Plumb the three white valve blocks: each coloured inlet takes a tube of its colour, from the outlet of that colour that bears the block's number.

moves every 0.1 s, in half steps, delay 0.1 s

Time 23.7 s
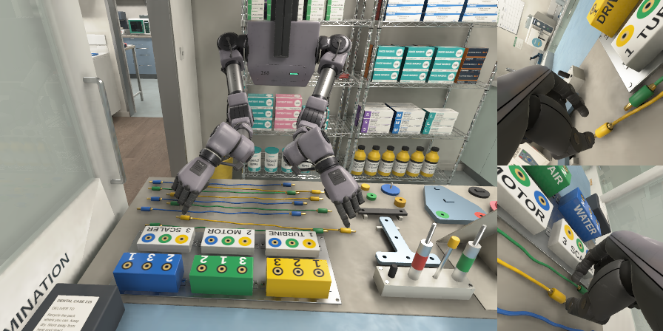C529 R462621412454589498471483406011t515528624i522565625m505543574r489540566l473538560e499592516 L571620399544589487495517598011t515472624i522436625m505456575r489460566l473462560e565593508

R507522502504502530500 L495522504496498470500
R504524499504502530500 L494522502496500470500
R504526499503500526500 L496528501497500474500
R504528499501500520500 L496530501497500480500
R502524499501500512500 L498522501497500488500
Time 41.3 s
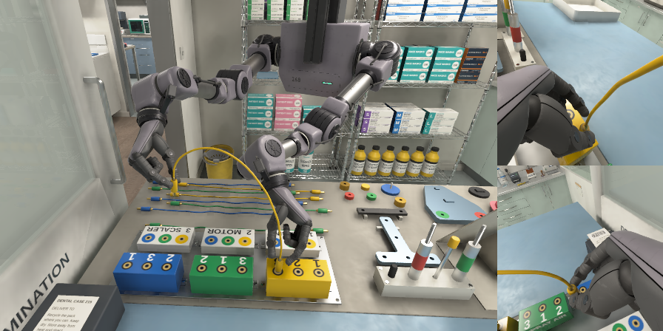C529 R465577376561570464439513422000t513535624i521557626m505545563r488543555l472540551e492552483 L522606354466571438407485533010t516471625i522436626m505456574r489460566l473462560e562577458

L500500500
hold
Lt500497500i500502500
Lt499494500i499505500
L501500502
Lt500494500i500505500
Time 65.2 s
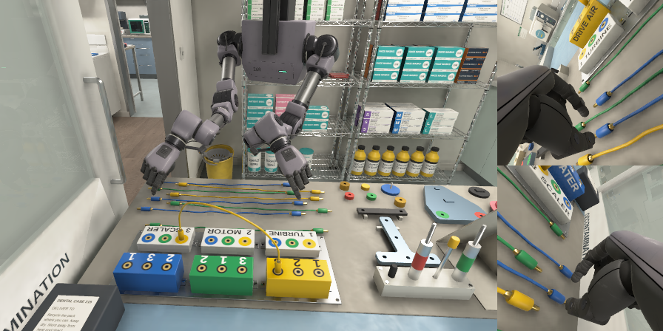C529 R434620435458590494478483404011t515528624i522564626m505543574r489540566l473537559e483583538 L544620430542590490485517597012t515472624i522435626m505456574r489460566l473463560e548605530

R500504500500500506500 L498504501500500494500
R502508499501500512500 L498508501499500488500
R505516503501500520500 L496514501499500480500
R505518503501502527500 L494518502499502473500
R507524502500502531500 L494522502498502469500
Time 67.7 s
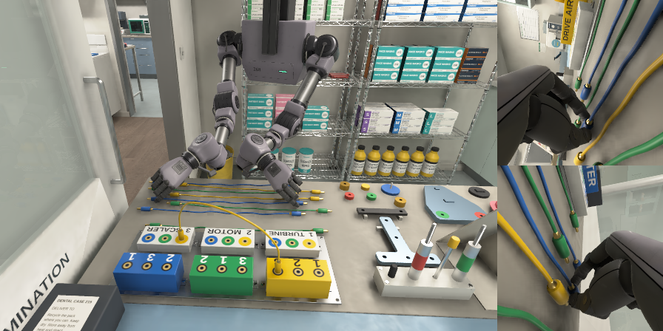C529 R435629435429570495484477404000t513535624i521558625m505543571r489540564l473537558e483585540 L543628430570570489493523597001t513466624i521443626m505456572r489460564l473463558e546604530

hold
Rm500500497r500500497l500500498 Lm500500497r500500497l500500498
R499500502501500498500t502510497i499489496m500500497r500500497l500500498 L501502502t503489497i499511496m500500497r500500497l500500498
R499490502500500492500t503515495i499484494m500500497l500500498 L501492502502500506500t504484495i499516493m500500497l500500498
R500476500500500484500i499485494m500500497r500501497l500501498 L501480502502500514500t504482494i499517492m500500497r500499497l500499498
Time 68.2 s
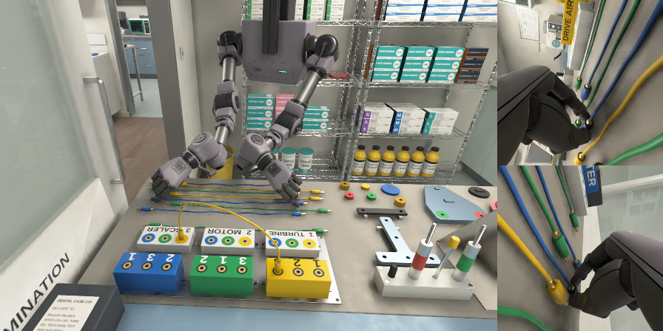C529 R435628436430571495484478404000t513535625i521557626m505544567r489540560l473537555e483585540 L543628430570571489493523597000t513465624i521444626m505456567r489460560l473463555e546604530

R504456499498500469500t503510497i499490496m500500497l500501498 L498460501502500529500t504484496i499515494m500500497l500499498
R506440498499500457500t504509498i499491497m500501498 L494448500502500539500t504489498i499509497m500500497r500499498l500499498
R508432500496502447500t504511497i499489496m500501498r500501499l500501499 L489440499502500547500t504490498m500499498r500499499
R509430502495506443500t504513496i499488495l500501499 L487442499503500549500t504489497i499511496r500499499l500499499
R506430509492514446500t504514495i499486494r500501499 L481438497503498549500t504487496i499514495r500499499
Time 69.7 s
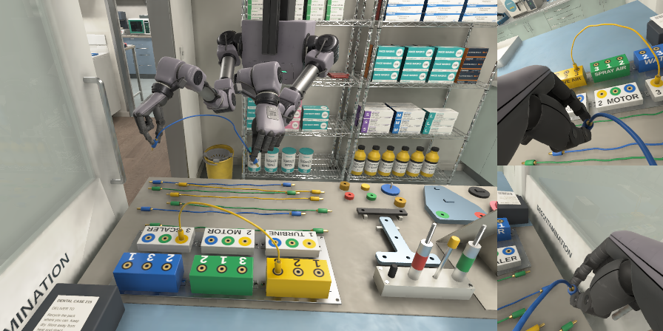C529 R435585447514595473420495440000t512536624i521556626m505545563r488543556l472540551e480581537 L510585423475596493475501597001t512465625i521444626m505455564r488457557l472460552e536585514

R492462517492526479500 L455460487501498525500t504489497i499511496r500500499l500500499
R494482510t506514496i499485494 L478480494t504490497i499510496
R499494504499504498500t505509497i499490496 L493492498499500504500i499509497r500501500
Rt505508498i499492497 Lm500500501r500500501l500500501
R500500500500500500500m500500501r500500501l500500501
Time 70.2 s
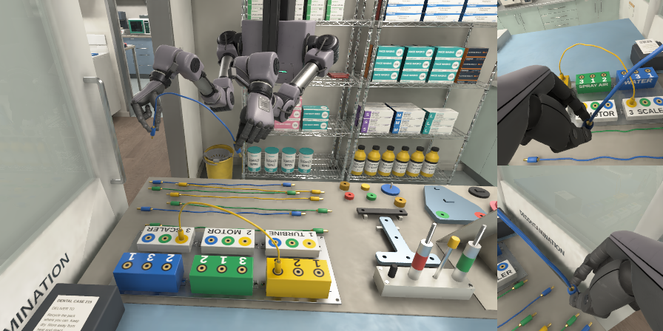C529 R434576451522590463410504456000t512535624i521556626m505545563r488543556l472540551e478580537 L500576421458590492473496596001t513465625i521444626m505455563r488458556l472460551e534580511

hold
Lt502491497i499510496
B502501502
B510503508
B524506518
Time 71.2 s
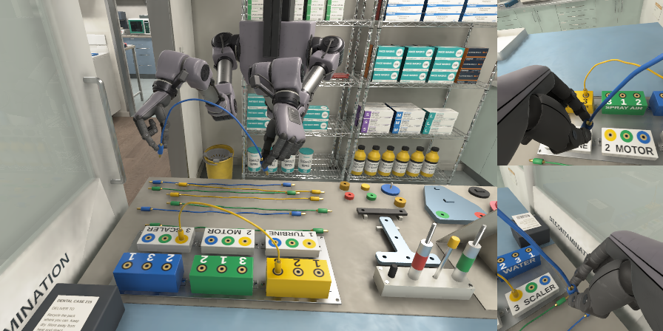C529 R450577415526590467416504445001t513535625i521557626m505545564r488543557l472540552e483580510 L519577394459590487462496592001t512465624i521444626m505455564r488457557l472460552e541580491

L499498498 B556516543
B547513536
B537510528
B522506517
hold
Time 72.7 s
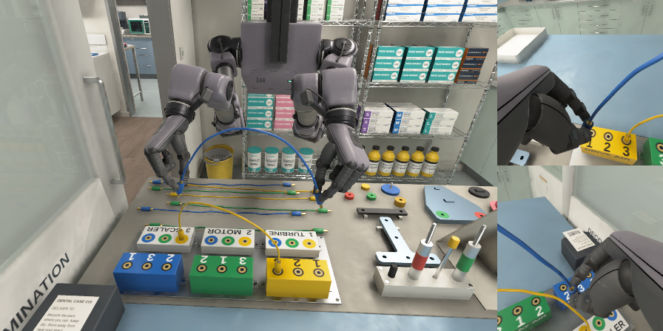C529 R467578375532588465420505440000t512535624i521557626m505545564r488543557l472539552e491580472 L540577364457589482452495588001t513465624i521444626m505455564r488457557l472460552e554579462

R407530449480538481500t503512496i499488495 L434502462498516521500t503488497i499512496
R407542449480540479500t504515496i499486495 L432502463498516523500t503486496i499514495
R419558456480540479500t504516495i499484493 L432502463496516524500t504484495i499516493
R432572463480538481500t505518494i499482492 L432502463496516522500t504482494i498518492
R458582476486526487500t505520493i498480491 L439502467497514519500t505480493i499519491
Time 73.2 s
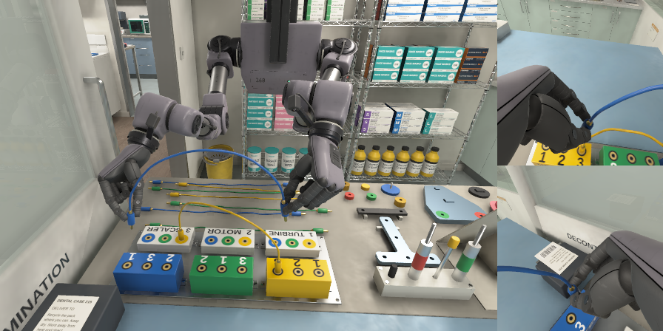C529 R445588361531575441406514468000t511536624i521556626m505545563r488543556l472540551e477578471 L522577355439578488467489594000t512465624i521445626m505455563r488457556l472460551e554572458

R478584487492514494500t506521493i498480491 L444502470496512518500t505478492i498521490
R495564495498506499500 L461502478497508513500t506478492
R498544501t507514495i499485494 L475502486498506509500t507478492
R500518500t506509497i499490496 L490500492
Lt508485495i499515494m500500499
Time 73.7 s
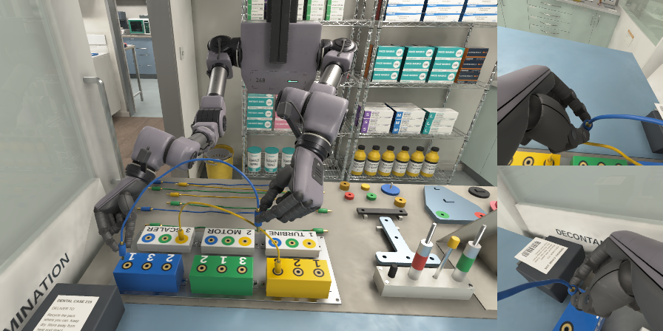C529 R441604358528571435404517476000t511536624i521556626m505545563r488543556l472540551e475581473 L511577349430571492476487596000t510464624i521445626m505455563r488457556l472460551e555564454

Lt507490497i499510496
Lt507489497
R502500499 Lt505489497
R502502499
R504506501
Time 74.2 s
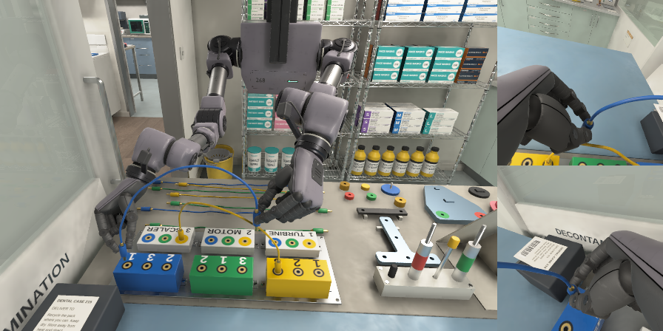C529 R441604358528571435404516476000t512535624i521556626m505545563r488543556l472540551e475582473 L511577349430571492476487596001t513466625i521444626m505455562r488457556l472460551e555563454

R504510501
R502514501
R501516502
R500514500
R500512500
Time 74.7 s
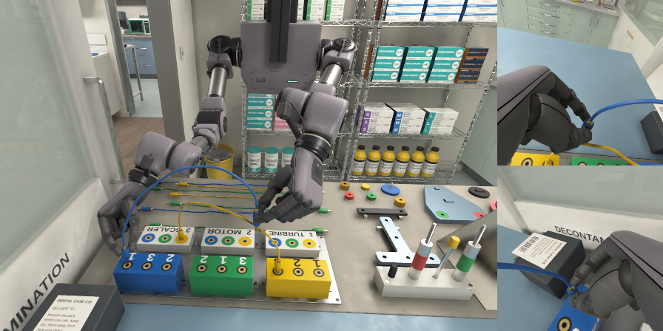C529 R442607359528571435404516476000t512535624i521556626m505545563r488543556l472540551e475583473 L511577349430571492476487596001t513466625i521444626m505455562r488457556l472460551e555563454

R500508500
R500508500
Rt504512497
Rt504514496i499488495
Rt504516495i499486494
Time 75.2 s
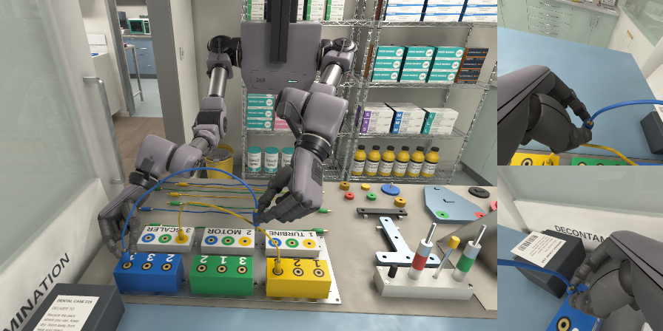C529 R442608358528570435404516476000t513535624i521556626m505545563r488543556l472540551e475583474 L511577349430571492476487596001t513466625i521444626m505455562r488457556l472460551e555563454

Rt504518494i499483493
R501502502t504521493i498481492
R500498500t504522492i498480491
R500492500 Lt502488497
R499484498t506520493
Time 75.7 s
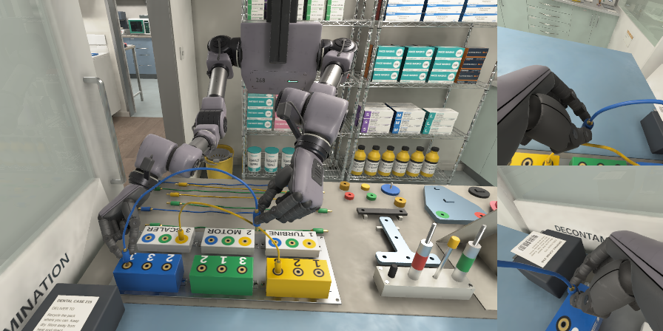C529 R442608358528571435404516476000t512536624i521556626m505545563r488543556l472540551e475583473 L511577349430571492476487596001t513466625i521444626m505455562r488457556l472460551e555563454

R499480498t507513496i499486494
R502488499t507509498i499490496
hold
R500500500
Rt504511497
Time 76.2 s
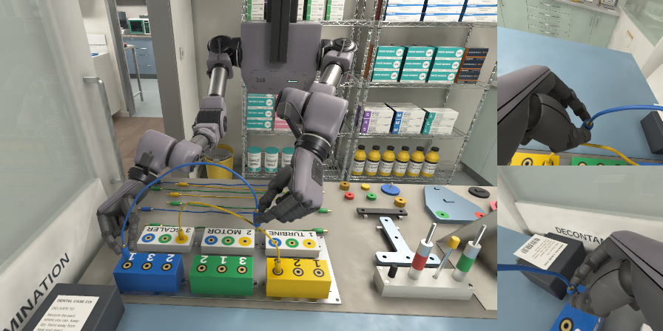C529 R442605358528571435404516476001t513535625i521556626m505545563r488543556l472540551e475582473 L511577349430571492476487596001t512465625i521444626m505455562r488457556l472460551e555563454

hold
hold
R498506501
R496512501
R496516501
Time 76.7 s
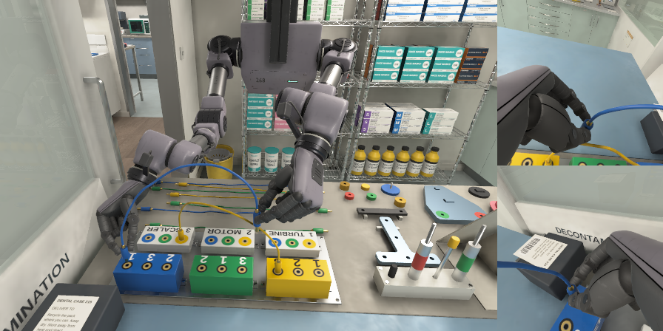C529 R441606358528571435404516476001t513535625i521556626m505545563r488543556l472540551e475582473 L511577349430571492476487596001t512465625i521444626m505455562r488457556l472460551e555563454

R500514500
R500512500
R500508500
R500504500
hold
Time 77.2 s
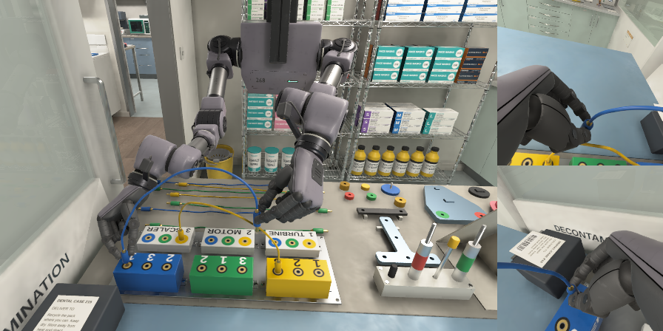C529 R441609358528571435404516476001t513535625i521556626m505545563r488543556l472540551e475583473 L511577349430571492476487596001t512465625i521444626m505455562r488457556l472460551e555563454

hold
hold
R500506500t502513496i499489496 Lt505488497
R498510501t502514495i499488495
R499514502t503515495i499486495
R499518502t504518494i499484493
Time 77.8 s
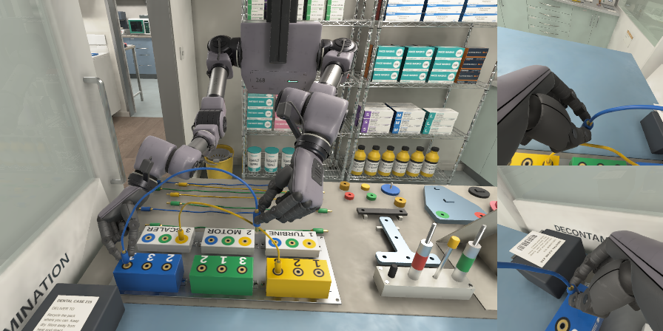C529 R441609358528570435404516476000t513535625i521556626m505545563r488543556l472540551e475583473 L511577349430571492476487596001t513465625i521444626m505455562r488457556l472460551e555563454

R501522504t504520493i499482492
R501524504t503523491i498479490 L501500502
R502526506t504525490i498477489
R501524504t504527489i498475488
R502524506
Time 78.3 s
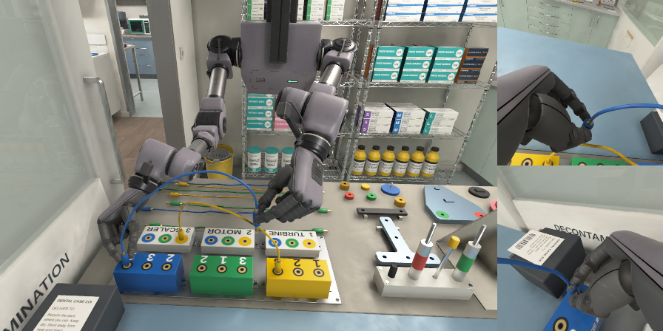C529 R441611358528570434404516476000t513535624i521555625m505545563r488543556l472540551e475583474 L511577349430571492476487596001t513465625i521444626m505455562r488457556l472460551e555563454

R502524506
hold
hold
R501516504t502514496i499487495
R501506502t500501500i500499500
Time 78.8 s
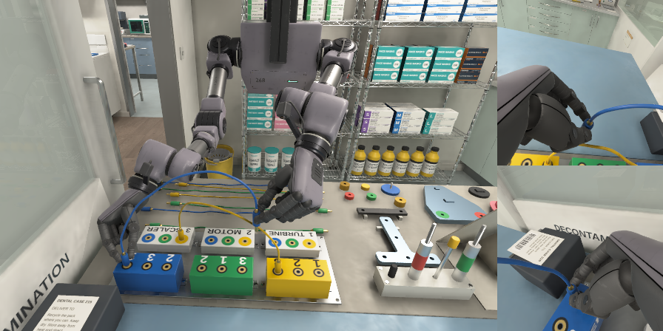C529 R441611358528570434404516476000t513535624i521555626m505545563r488543556l472540551e475584474 L511577349430571492476487596001t513465625i521444626m505455562r488457556l472460551e555563454

R502496499t500499500i500501500
R501488498501500502500
R503478497t500500499i500500499
R501472496499500502500t501499499i500500499
R499480498499500502500t501496500i501505500m500500501
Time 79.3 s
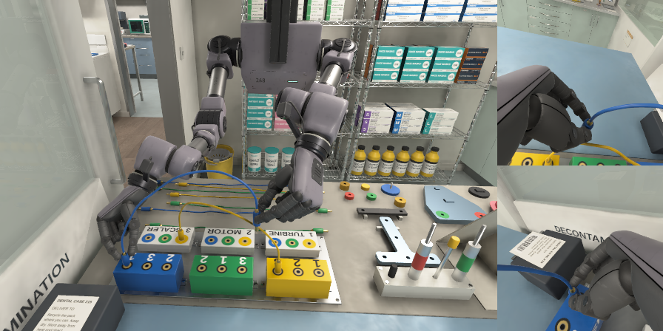C529 R441608358528570435404516476003t512533624i521557626m505545563r488543556l472540551e475582473 L511577349430571492476487596001t513465625i521444626m505455562r488457556l472460551e555563454

Rt502494500i501508500m500499505r500498505l500499504
Rt502496500i501506500m500500506r500499505
Rm500500506r500499505l500499504
Rt501503500i500498500m500500507r500499507l501498506
R502500499t501506500i500496500 Lt503488496i499511496
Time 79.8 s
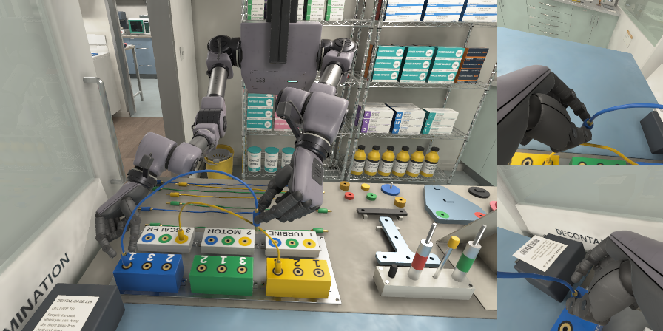C529 R441606358527570434404515476011t515528624i522564625m505544570r488541561l473539555e475582473 L511577349430571492476487596001t513465625i521444626m505455562r488457556l472460551e555563454

R502502499t500505500r500499504
Rt500504500i500495500
R500502500t500503500i500496500
R500504500t500503500i500495500
R500506500t500504500i500495500
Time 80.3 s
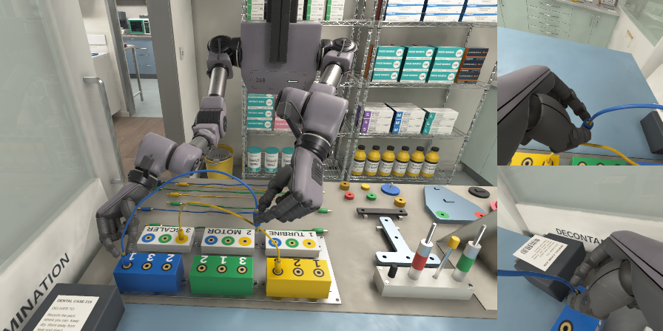C529 R441607358527570434404515476001t515535624i521557626m505544574r489540566l473537559e475582473 L511577349430571492476487596000t512465624i521444626m505455562r488457556l472460551e555563454

R501510502t500504500i500495500
R499512504t500500501i500495500
R499516504t500506498i499493497
R502522506t501521492i498479490m500500497r500500497l500500498
R502526506t503534484i497468481
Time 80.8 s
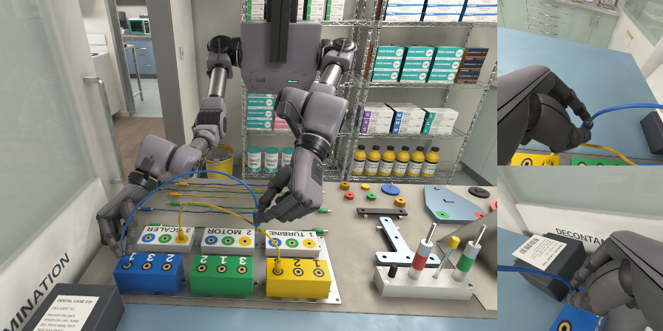C529 R441608358527570434404514476000t516536625i521553626m505544574r489540566l473537559e475583474 L511577349430571492476487596000t512465624i521444626m505455562r488457556l472460551e555563454

R502530508t504537482i497466479m500500497r500500497l500500497
R501536510t504536482m500500497r500500497
R501540512m500500497r500500497l500500498
R502546514m500500497r500500497l500500498
R502550514m500500497r500500497l500500498
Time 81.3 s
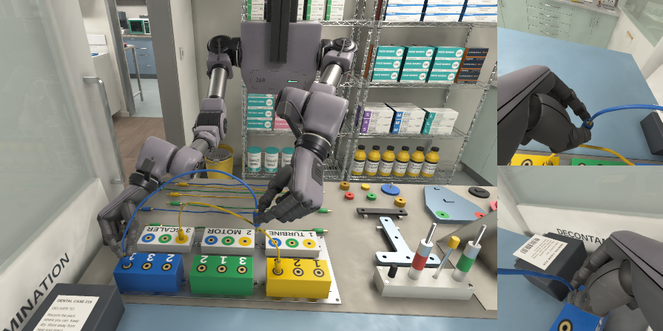C529 R441609358527569433404514475000t515537624i521551625m505544569r489540561l473537556e475584475 L511577348430571492476488596000t512465624i521444626m505455562r488457556l472460551e555563454

hold
Rm500500497r500501497l500501498
hold
Rm500500497l500501498
Rt504534484i498470481m500501498r500501499l500501498
R503532510t503530487i498473485
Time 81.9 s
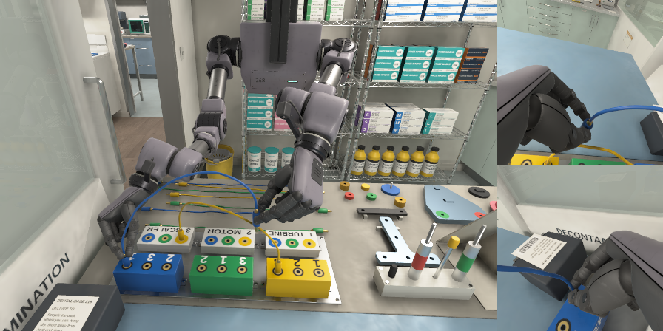C529 R441609358528568432404514475000t516537624i521551625m505544564r488541557l473538553e475585475 L511577348430571492476488596000t512465624i521444626m505455562r488457556l472460551e555563454

R502522508t502527489i498476487m500501499r500501499l500501499
R502514506t502525490i498478488r500501499l500501499
R501504504t502523491i498479489
R500494500i498480490
R499488498t502521492
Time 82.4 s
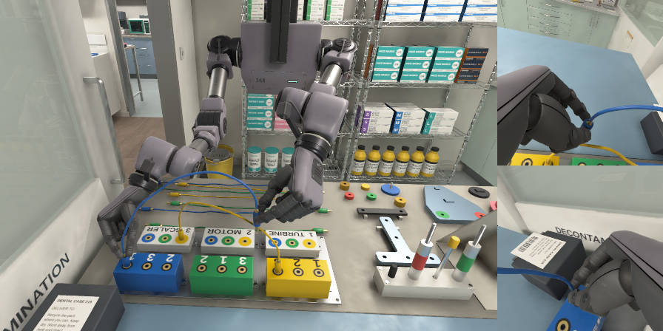C529 R441609358528570434404515476000t515538624i521552626m505545563r488543556l472540551e475584474 L511577349430571492476487596000t512465624i521444626m505455562r488457556l472460551e555563454

R499486498i498481491
Rt503519493
hold
hold
Ri499483492
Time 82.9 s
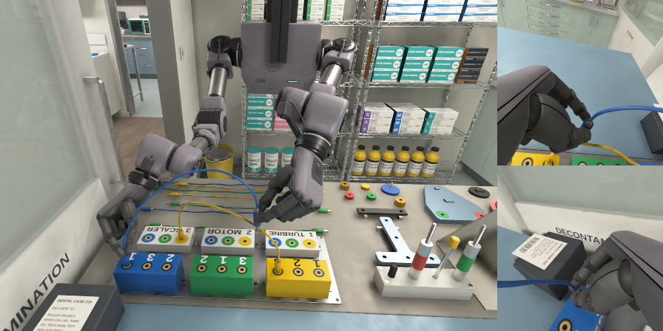C529 R441607358527570435404515476000t511540624i521550625m505545563r488543556l472540551e475582473 L511577349430571492476487596000t512465624i521444626m505455562r488457556l472460551e555563454

Rt506516494i499484492
R498498501t505509497i500492496m500499503r500499503l500499502 L498498501
R498500501t504497500i501505500m500499506r500497506l500499505 L499496502
Rt504489501i501513501m500499510r500497507l500499506 L500490506
Rt503488501i501514501m500501507r500498507l500500506 L502490508
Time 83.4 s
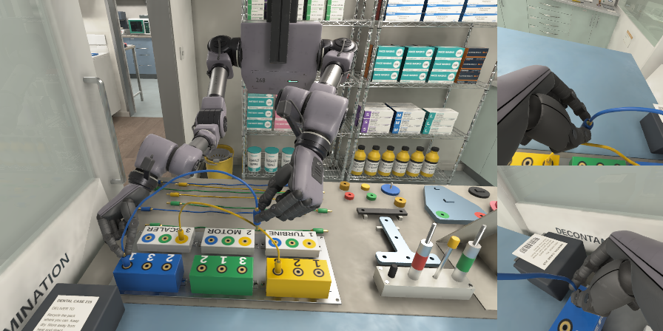C529 R441607358527570434404515476000t513538624i521553625m505544567r489540560l473539554e475582473 L511576349430571492476487596000t512465624i521444626m505455562r488457556l472460551e555563454

R499500502t501490500i501511500m500500506r500500505l500499504 L502488508
R499496504t500496500i500504500l500499503 L502488508
R494488510 L500486508
R490480517502500501500t500501500 L500488508
R485466529512500505500i500499500 L500488508
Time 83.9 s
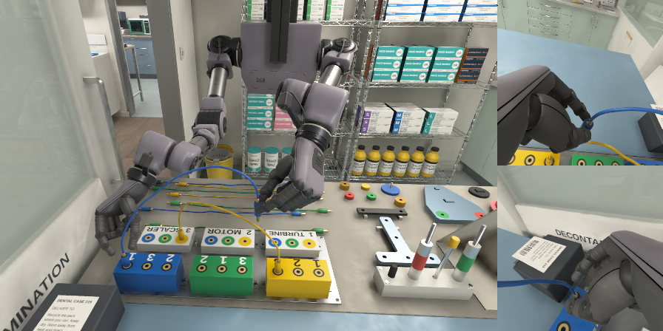C529 R440605359527570434404515476012t515527624i522565626m505544574r489540566l473538559e475583474 L512573351430571492476487596000t512465624i521444626m505455562r488457556l472460551e554565455

R483450536524500510500 L502488508
R480432541533500516500 L502488508
R482422542539498521500 L502488508
R495420543542496524500 L502488508
R515424539542492524500 L502488508
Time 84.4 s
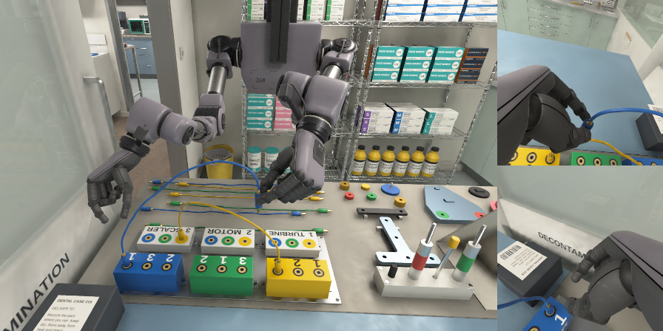C529 R436593368519584450403509478011t515528624i522564626m505544574r489540566l473538560e474579471 L512570353430571492476488596000t512465624i521444626m505455562r488457556l472460551e553566456

R551438534539484522500 L502488508
R580454528535478522500 L502488508
R593468522528476519500 L502488508
R592474518523476516500 L502488508
R572482514518480512500 L500492506
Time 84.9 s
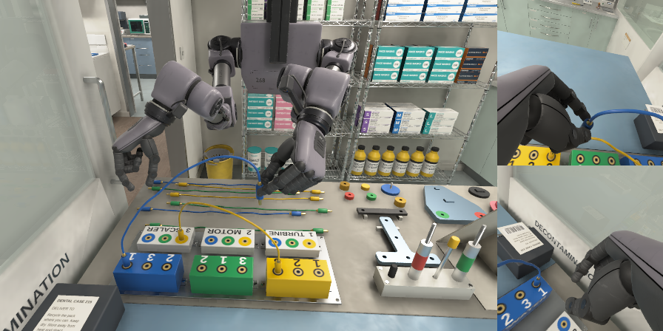C529 R450578379504598482407497464011t515528624i522564626m505544574r489540566l473538560e484571467 L512567355430571492476487596000t512465624i521444626m505455562r488457556l472460551e553566456

R546488508510488508500 L499496504
R522494504505494505500 L500498500
L500498500
hold
hold
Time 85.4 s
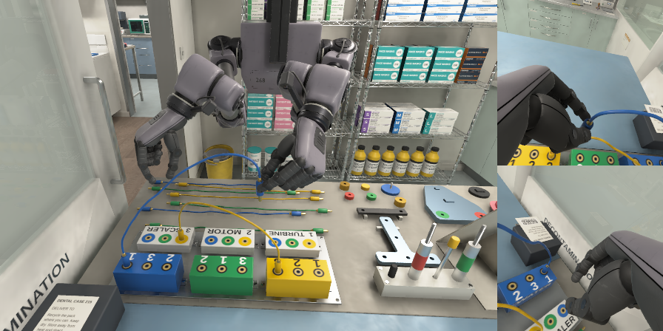C529 R459576381500599489410495456011t515528624i522564626m505544574r489540566l473538560e492569467 L512566356430571492476487596000t512465624i521444626m505455562r488457556l472460551e553566456

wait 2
B495499495
B482496484
B466493470
B452491459
Lt504489497 B446490453
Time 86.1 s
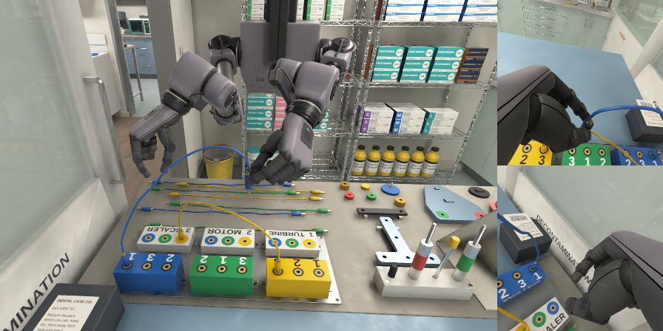C529 R452576389500599488408495460011t515528624i522564626m505544574r489540566l473538560e488569475 L505565363430571495480488597000t512465624i521444626m505455562r488457556l472460551e549566462

B448491455
B458492462
B473495476
hold
hold
